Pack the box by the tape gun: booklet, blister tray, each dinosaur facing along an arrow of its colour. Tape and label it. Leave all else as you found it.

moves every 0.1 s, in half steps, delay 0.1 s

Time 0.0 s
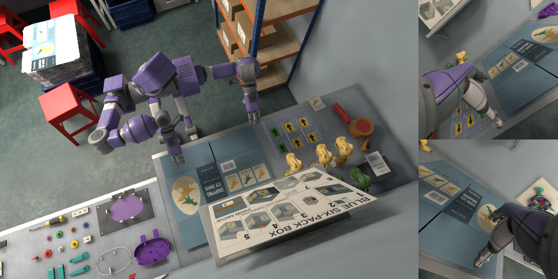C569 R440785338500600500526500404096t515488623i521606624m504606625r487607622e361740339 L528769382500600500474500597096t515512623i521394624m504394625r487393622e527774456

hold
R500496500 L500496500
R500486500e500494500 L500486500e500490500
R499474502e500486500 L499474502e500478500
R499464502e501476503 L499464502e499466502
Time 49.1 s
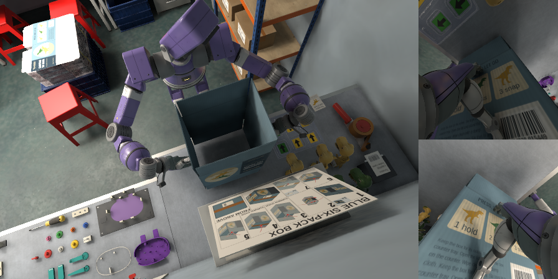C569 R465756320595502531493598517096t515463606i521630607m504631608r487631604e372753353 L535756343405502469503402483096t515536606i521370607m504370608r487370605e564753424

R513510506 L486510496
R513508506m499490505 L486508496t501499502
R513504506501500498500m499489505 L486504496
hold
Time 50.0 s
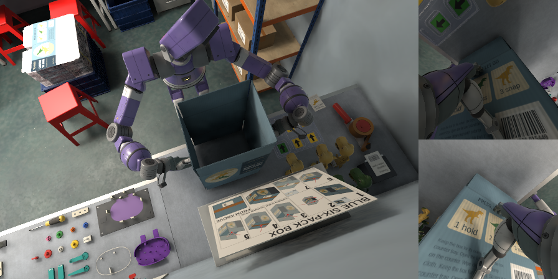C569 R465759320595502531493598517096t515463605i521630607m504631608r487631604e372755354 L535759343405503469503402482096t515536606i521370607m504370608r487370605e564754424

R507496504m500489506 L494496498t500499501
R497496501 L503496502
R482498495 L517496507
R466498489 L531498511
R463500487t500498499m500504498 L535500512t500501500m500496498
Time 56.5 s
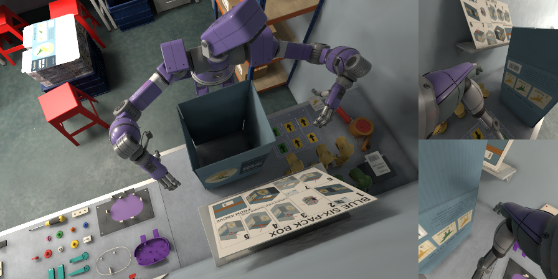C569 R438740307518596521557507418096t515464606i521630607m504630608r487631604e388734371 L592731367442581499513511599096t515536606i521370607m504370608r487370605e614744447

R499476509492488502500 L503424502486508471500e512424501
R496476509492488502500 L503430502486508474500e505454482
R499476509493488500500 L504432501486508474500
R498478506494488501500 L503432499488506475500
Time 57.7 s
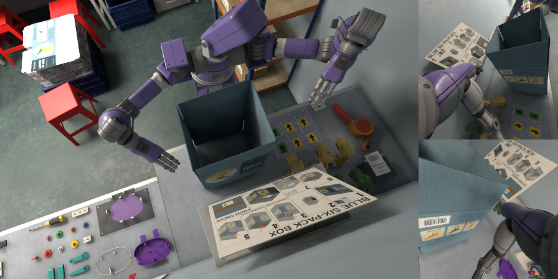C569 R435717315509600501587493451096t515464606i521630607m504630608r487631604e390726368 L583688366499600503558498582096t515537606i521370607m504370608r487369604e609705418

R491442528479462506500e496454507 L413514493527532492500e472458477
R491442528481462504500e498456506 L428518500499528494500e493490493
R492442526481462504500e501456503 L442518507473522497500
R492446526481464504500e504462505 L459518514457516500500
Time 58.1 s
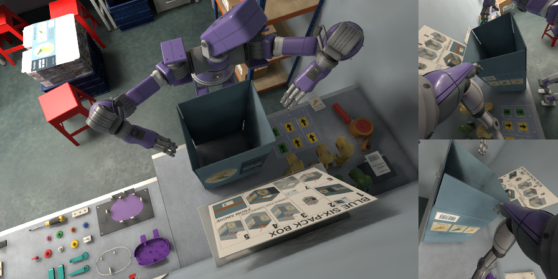C569 R433704321507599487597491480096t515464606i521630607m504630608r487631604e390717369 L565691366509599513575485565096t515537606i521370607m504370608r487369604e604694414

R494454523483470503500e505466503 L470516516450512503500
R496466517488478504500e504470501 L479512513458508501500
R496478509493486503500e503480502 L488506507473504501500
R498492503497494501500 L494504501486502503500
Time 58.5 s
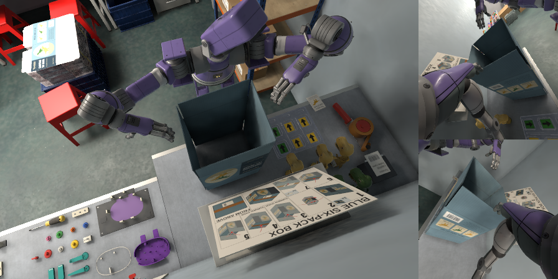C569 R432694325508597477600492501096t515464606i521630607m504630608r487631604e391709370 L559693368509598481580505560096t515537606i521370607m504370608r487369604e610701423

R498502499
hold
L500500500500500500500
R500502500 L500504500
R500510500 L500512500
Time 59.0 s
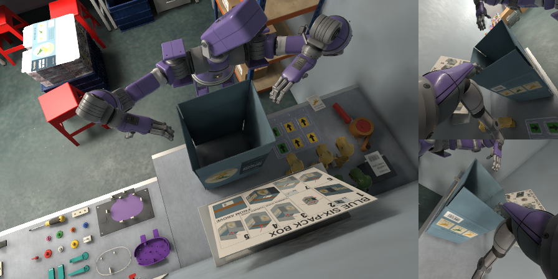C569 R432694325508597477600492503096t515464606i521630607m504630608r487631604e391708370 L559694368508597477580507560096t515537606i521370607m504370608r487369604e611703425

R498522499e484510513 L502522501
R498538499e473518525 L503536499
R498548499e472524524 L503548499e512526522
R500550500 L497550498e511520524
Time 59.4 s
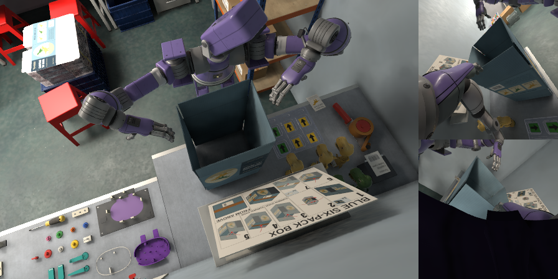C569 R432699325508597477600493503096t515464606i521630607m504630608r487631604e387710373 L559699368508597477580507560096t515537606i521370607m504370608r487369604e612705427

R511540502 L488538497e507514514
R527528506 L474528492e501506496
R541512511 L458512487
R550506514 L448504484
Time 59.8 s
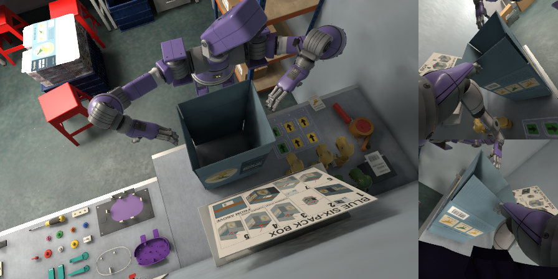C569 R434707325508597477600493502096t515464606i521630607m504630608r487631604e384715376 L556707367508597477580507560096t515537606i521370607m504370608r487369604e614709429

R557506516 L442506483
R559510516 L441512484
R558518514 L443518484
R555528515i501503498 L443526484i502497498
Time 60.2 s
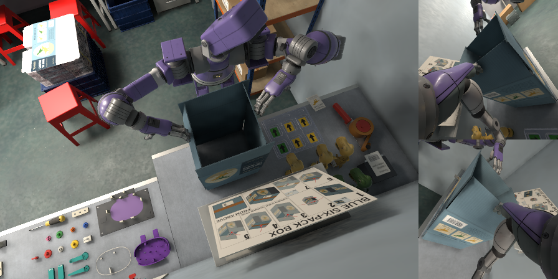C569 R446709329508597477600492502096t515464606i520627609m504630608r487631604e385715374 L544709363508597477580508560096t515537606i520373609m504370608r487369604e611706421

R550536514 L448534484i503496497
R545542511i502504497 L452542485i503495496
R541548511i503504497 L456548487i503494496
R535552509i503505497 L463552490i503493496e492504483
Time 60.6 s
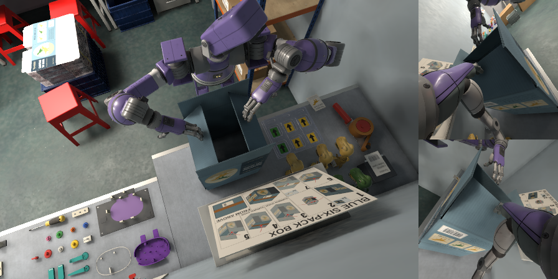C569 R457716332508597477600492502096t515464606i520628608m504630608r487631604e385718373 L533715360508597477580508560096t515537606i520374609m504370608r487369604e608706414

R529556507i503505497 L471556493i504494496
R520556506i503504498 L480556494
R512550503 L486552496501502498500i504498499
R504532501i503500500 L492532497i503500501
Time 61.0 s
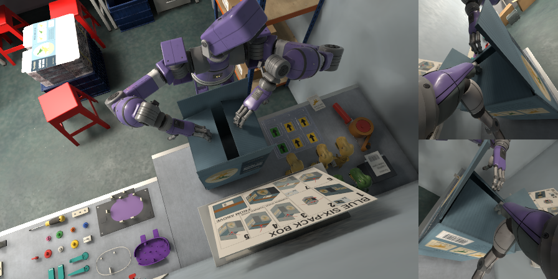C569 R463727334509597477600491502096t515464606i521633605m504630608r487631604e384722375 L527726358507597477580509560096t515537606i521367604m504369608r487369604e607708411

R498508499i502498501 L498506499i502502502
R487470501 L504468501i501503503
R479434503i500497502 L509432501i500503503m502500501
R471410507 L511406505i499503503
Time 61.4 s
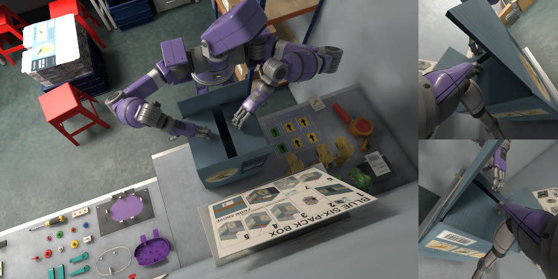C569 R463727334509597477600491503096t515464606i523633604m504631608r487631604e384722375 L526727358507597477580508560096t515537606i523367605m504370608r487369604e607709410

R471400512501498503500i500497503e519456482 L507396500i499503502m499500500e478448490
R471406519504496505500i500498502e519450486 L493406481504502501500m499500500e465446474
R470416530508492506500i499499501e519454489 L473422458509504501500i499501500
R472432546514486507500i499500500 L443446423517506504500i499499499
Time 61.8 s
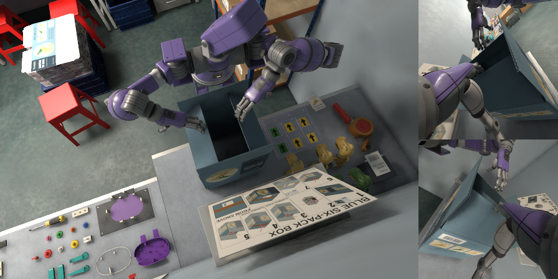C569 R457707337508597478600493504096t515464606i522629607m504630608r487631604e387714372 L527706357507597478580508559096t515537606i522371608m504370608r487369604e602698407

R476450558519480508500i499501499 L421468399520508506500i499499499
R476460565521478509500 L410484390520510506500
R479466570519480511500 L416494396518510505500
R492478574516486508500 L437520422514506504500
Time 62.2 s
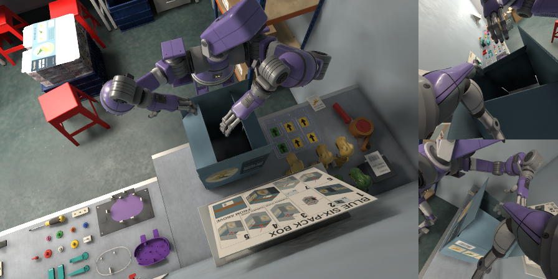C569 R451694350504600492599497517096t515464606i521630607m504630608r487631604e391707370 L511697338502600492584502554096t515537606i521370607m504369608r487369604e581691389

R502490576511492505500 L461548450508504503500
R514502577505496503500e482498519 L485572476
R519512573 L497582493e530540498
R517518564 L502582501
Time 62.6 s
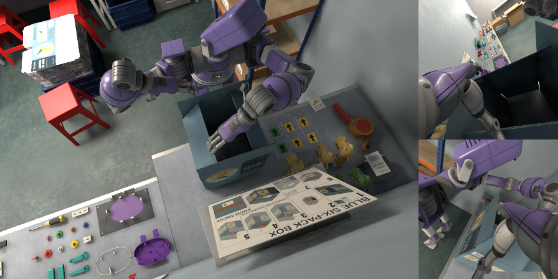C569 R450692367500600499597500524096t515464606i521630607m504630608r487631604e390704372 L501706326500600500586499551096t515537606i521370607m504369608r487369604e570695380

R514520550 L502574501
R509528530 L501568498
R504534512 L499558497t499500500
R501538503 L500552500m500502501
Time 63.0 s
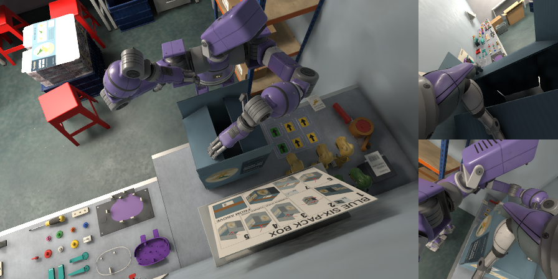C569 R453696378499600499597501524096t515464606i521630607m504630608r487631604e387706375 L502722327500600499586500551096t515537606i521370607m504368607r487369604e576703380

R501536498 L500548500t499499500
R499528497 L501540498m501503501
R501518498 L501534498503500499500m501504502
Lm501504503
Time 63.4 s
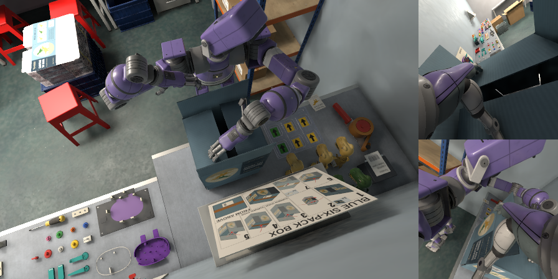C569 R453704378500600500597500524096t515464606i521630607m504630608r487631604e383710378 L501729327500600499586501551096t514537605i521370607m503368606r487369604e578708380

R499502497 Lt501498502
R499500497 L504520498m501504504
hold
Lt501498503m501504505
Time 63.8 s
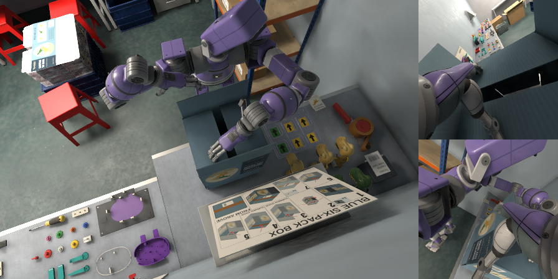C569 R453705379500600500597500524096t515464606i521630607m504630608r487631604e383711378 L501730327499600499586501551096t514537605i521370607m504368606r487369604e578709380

Li500501501
R501500496 Lm501505505
R502500494 Lt501498502m501505504
hold
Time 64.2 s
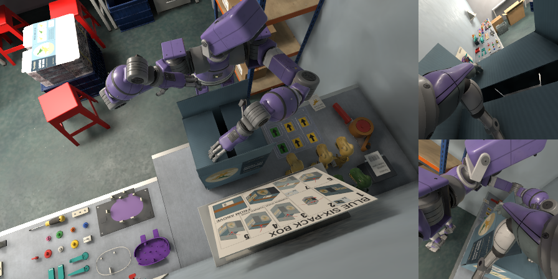C569 R453705378500600500597500524096t515464606i521630607m504630608r487631604e383711378 L501730327499600499586502551096t515537606i521370607m504368608r487369604e578709380

Li500500499
L503518499
Lm501506504
L503522499t501497502
L503526499
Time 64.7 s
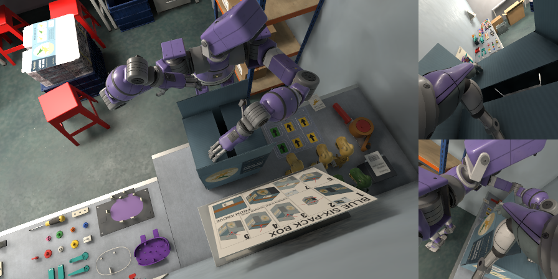C569 R453705378500600500597500524096t515464606i521630607m504630608r487631604e383711378 L501731327499600499586501551096t515537606i521371607m504369608r487369604e578709380

L503526499m500506504
L503522499t500498502
R500500500 L503518499
hold
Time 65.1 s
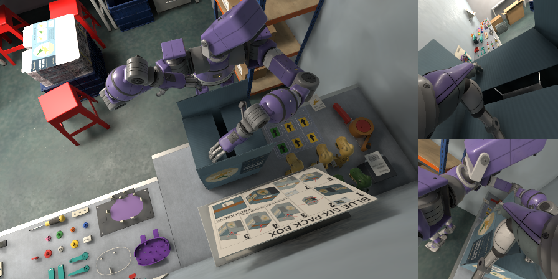C569 R453705378500600500597500524096t515464606i521630607m504630608r487631604e383711378 L501734327499600499586501551096t516536606i521371607m505369608r487369604e579710380

Lt499498502m499507503
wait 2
R502498494 Lt499498502
R503496485 L503510499m500504502
R508496469500502500500
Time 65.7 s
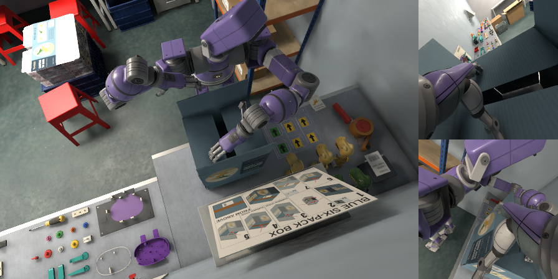C569 R453705378500600500597500524096t515464606i521630607m504630608r487631604e383711378 L501734327499600499586501551096t515536606i521371607m504371609r487369604e579711380

R515496452e518492481 L500510500
R518498440 L500508500501502498500
R521504432 Lm500503502
R523514429
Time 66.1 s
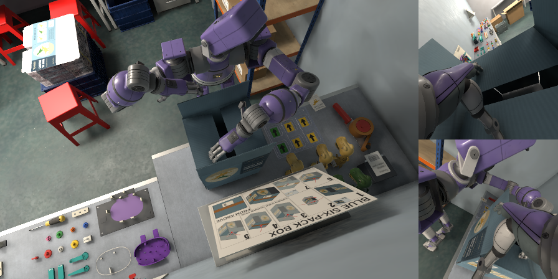C569 R456704369500600500597500524096t515464606i521630607m504630608r488630604e387710374 L501734327500600499586501551096t515536606i521371607m503371609r487369604e579710380

R523524433 Lm502502501
R521536437
R519546443r496501501 Lt503499501
R518552452r495500501e501516496 Lm503501501
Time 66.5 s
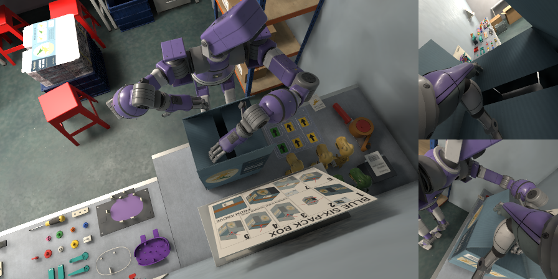C569 R461708354501600500597499524096t515464606i521630607m504630608r491631603e392712368 L501734327500600499586500551096t513536606i521371607m502371609r487369604e579711380

R516560458e499522497 Lt504499501
R511564469r494499502e494526501 Lm503500501
R507568478r494498502 Lt504499501
R503558488
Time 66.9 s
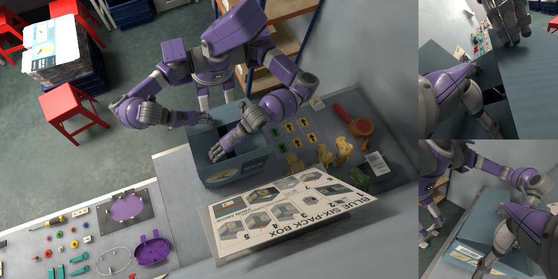C569 R464720345501600500597499524096t515464606i521630607m504630608r489632603e392717367 L501734327500600499586500551096t514536606i521371607m504371609r487369604e579711380

R502544494 Lt503499501m502499500
R501528498r502500500 L500508500m501499500
R501514498r503500499
Rm499499502r503500499 Lm500498500
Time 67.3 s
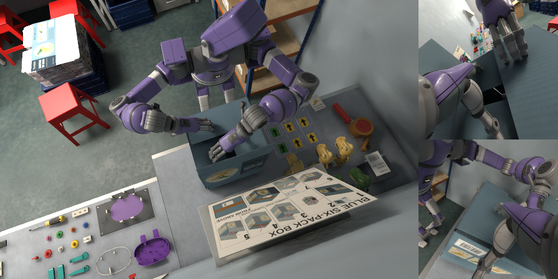C569 R464729344501600500597499524096t515464606i521630607m504631607r484631605e390721368 L501734327500600499586500551096t515536606i521371607m505371609r487369604e579711380

hold
hold
L500500500m499498500
L500486500e497488501
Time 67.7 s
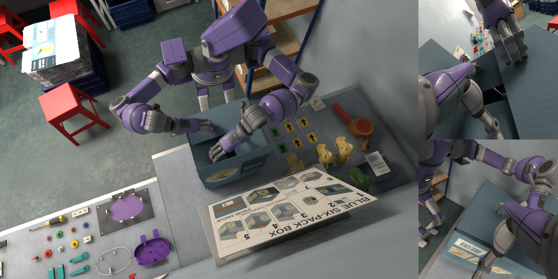C569 R464730344501600500597499524096t515464606i521630607m505631608r487630604e390721368 L501734327500600500586500550096t515536606i521371607m505370609r487369604e579711380

L503460499500498500500m499498499e497472505
R499502502m498498502 L506434502500494500500e492462504
L516410506500488500500t499500500m499500500e494448513
L528400509502480501500t498501499m500501500
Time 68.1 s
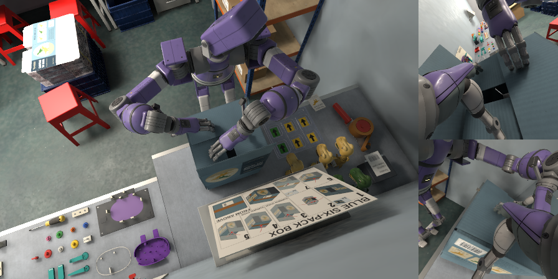C569 R464730343501600500597499524096t515464606i521630607m504632608r487631604e390721369 L502726327500600500585500552096t517535607i521371607m504368608r487369604e577705380

L537390510500474500500
Rm500497502 L538386511500472500500m500501500
Rm500497501 L542396506500470500500
L547420495500468500500e494448527
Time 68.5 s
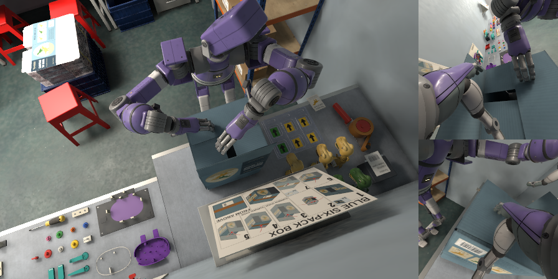C569 R464730344501600500597499524096t515464606i521630607m503631608r487631604e390721369 L509703329500600500575500566096t515536606i521371607m504369608r487369604e577693385

Rm500496501 L552452480500468500500
Rm500496502 L558484464500468500500
L554512459499470497500
L545528465499476497500
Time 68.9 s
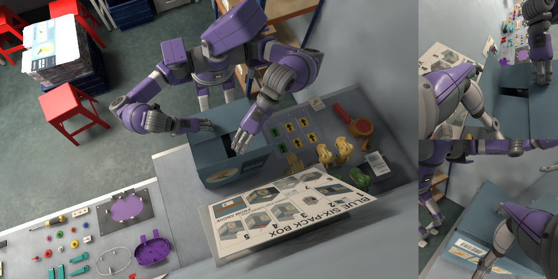C569 R464730344501600500597499524096t515464606i521630607m503631607r487631604e390721368 L520691325499600500556500583096t515536606i521371606m504369608r487369604e576685389

L528546480500484500500
Rm500496503 L511562495
L501562506
Rm500495503 L496550514e526520508
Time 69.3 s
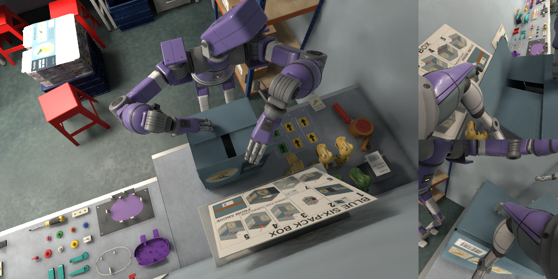C569 R464730344501600500597499524096t515464606i521630607m504631607r487631604e390721368 L527700321500600500545500589096t515536606i521371606m504369608r487369604e581690389

L491532525e525508517
L486518539500500500500i500500501
L483512551
L480514559
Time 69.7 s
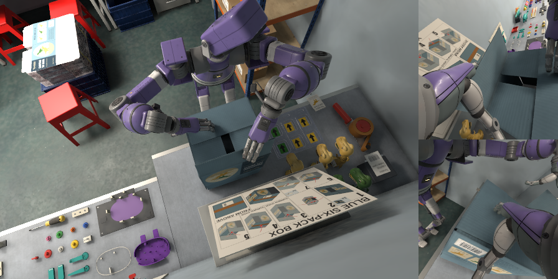C569 R465730344501600500597499524096t515464606i521630607m505631608r487631604e390721368 L525708326500600500545501589096t515536606i521369605m504369608r487369604e587693392

L479522560i501503503
L479534560
L482544555i502504504
Rm498497502 L485552548i502506505
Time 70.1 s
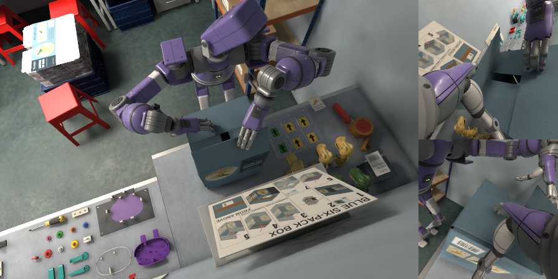C569 R464730344501600500597499524096t515464606i521630607m505629609r487631604e390721368 L521712339499600499545501590096t515536606i520367604m504369608r487369604e592694396

L486560539i503508506e517514511
L488566533i503509507
Rm498498501 L493560522i503509506
L497548512
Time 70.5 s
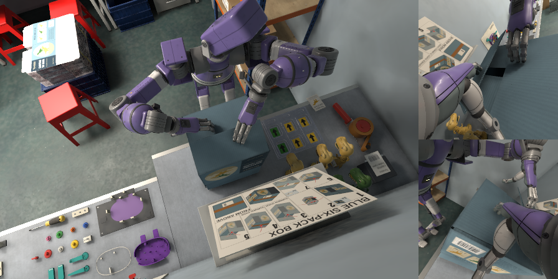C569 R464730344501600500597499524096t515464606i521630607m504629609r487631604e390721368 L518723348499600498545502589096t515536606i521368605m504369608r487369604e596697399

L498530506i501508505
L498514503
Rm498498501 Lm501502501
Rm499499501 Li500505503
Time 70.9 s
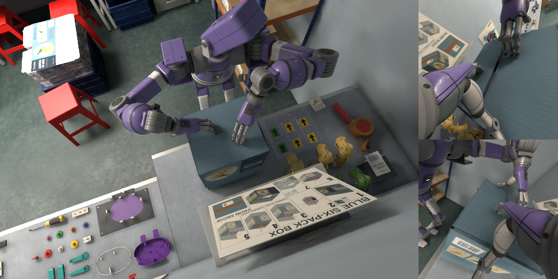C569 R464730344501600500597499524096t515464606i521630607m504630608r487631604e390721368 L518729349499600499545501589096t515536606i522371608m503368607r487369604e597700399

Li500504502
R500496500 L500498500
R500486500 L500488500i500503502m501502502
R500468500 L500470500
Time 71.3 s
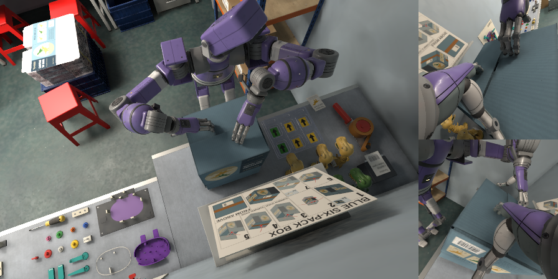C569 R464730344501600500597499524096t515464606i521630607m504630608r487631604e390721368 L518729349499600499545501589096t515536606i522372608m504369608r487369604e597700399

R500452500m499499501 L500454500m500502501
R500434500 L500434500i500502501m499500500
R500418500e528456483 L500418500m499499499e479456503
R498408499500502500500e530448484 L504408501501500498500i500501500e488468504
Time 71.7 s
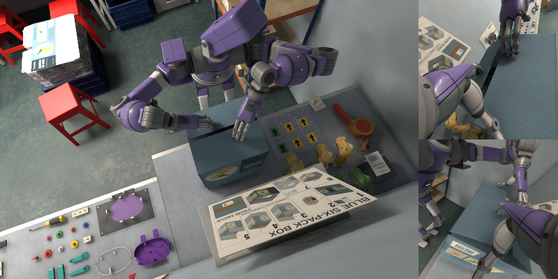C569 R464719343500600500597500524096t515464606i521630607m504629609r487631604e394717365 L518719349500600500545500589096t515536606i521373609m504371609r487369604e595696399

R496408499m501501499 L515408503499498497500i500499500e482458509
R490424493498506499500 L539426507501494496500i500497499
R482444488497510498500 L565448510499492494500
R476468482498512496500 L590476512500490493500i500498499
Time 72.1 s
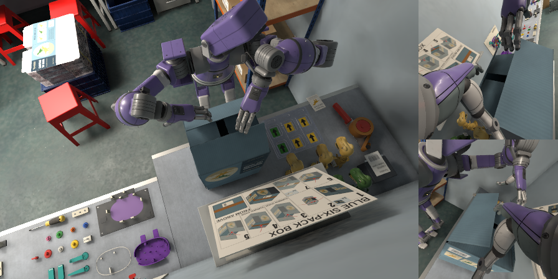C569 R463700343501600499598499521096t515464606i521630607m504630608r487631604e400706363 L522700350501600500543499590096t515536606i521372608m504370608r487369604e592687402

R471486478498514496500 L607496516501486491500i500499499
R468494476496518495500 L618506518499484490500e548522558
R466496475496518495500 L622508519499484490500e547526560
R465496477496516495500 L622508519501486488500e540526558
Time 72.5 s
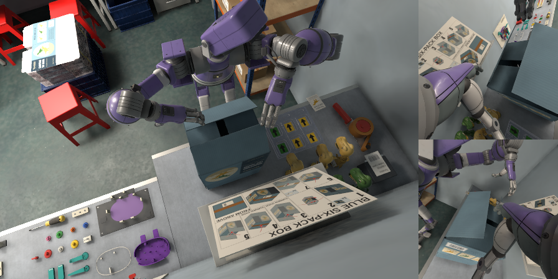C569 R457695338504600497599496510096t515464606i521630607m504630608r487631604e398705364 L544698353507600500534497594096t515536606i521370607m504370608r487369604e601690412

R466498475496516495500 L620508518501486488500
R466500472496518495500 L621512516501482491500
R466500472496520495500 L618516514500478493500
R464504471498522496500 L617528508499472497500
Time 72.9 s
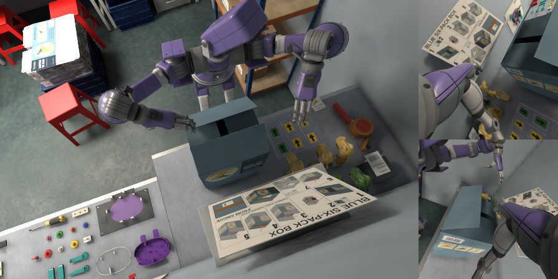C569 R450695332507600494600492498096t515464606i521630607m504630608r487631604e394706367 L571699358514599502523495597096t515536606i521370607m504370608r487369604e609697424

R463510468497522498500 L613538503501464503500
R464516464497524498500 L612550498502458508500
R463518461497526498500 L610556494502454511500e513528538
R462520460497528498500 L608560493502450511500
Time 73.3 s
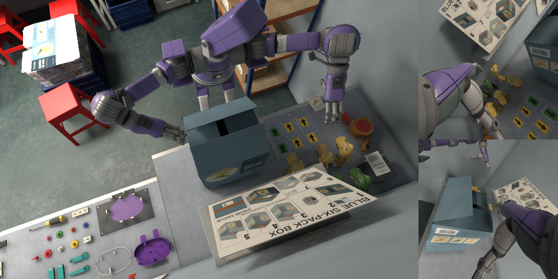C569 R442697325509599490598489481096t515464606i521630607m504630608r487631604e390708370 L597708359511599506497495600096t515536606i521370607m504370608r487369604e614706433

R462518460497526498500 L607560495501450510500
R462522463498524499500 L602570498504452505500
R465524467497520501500e483508518 L594578503508456498500
R464526471497516501500 L583586509516460491500
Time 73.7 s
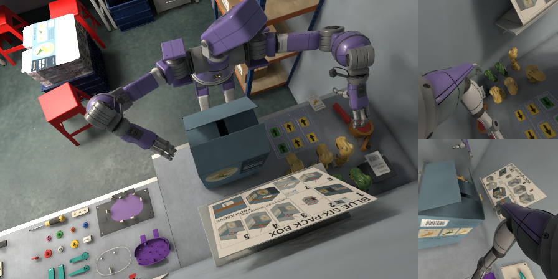C569 R433701317508599487592488462096t515464606i521630607m504630608r487631604e387711373 L620722358500600510461491592096t515536606i521370607m504370608r487369604e616711438

R465528474497512501500 L574594516520464484500
R468532476499510502500 L564598519523468479500
R470532477499508502500 L563600521524468478500
R470530480499508502500 L562596519523470479500
